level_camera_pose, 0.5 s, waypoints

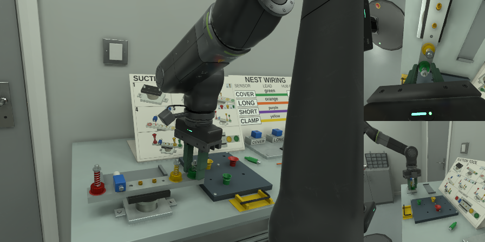R 49 281 522, 0 100 0, -64 0 77, 33. Base. Camera 364, 2 29 96, 100 -7 0
R512570381500600500436500577033 B500500500

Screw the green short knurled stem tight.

R513570381500600500405500467033
